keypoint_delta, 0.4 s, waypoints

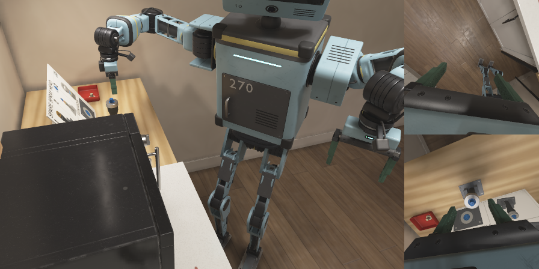R -344 642 1174, 0 100 0, 27 0 -96, 73. L 390 510 568, 1 100 1, -87 0 49, 110. Base. Camera 1710, 2 60 80, 100 -4 0

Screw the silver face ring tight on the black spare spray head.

R530469504491501496514501504 L500500500 B500500500
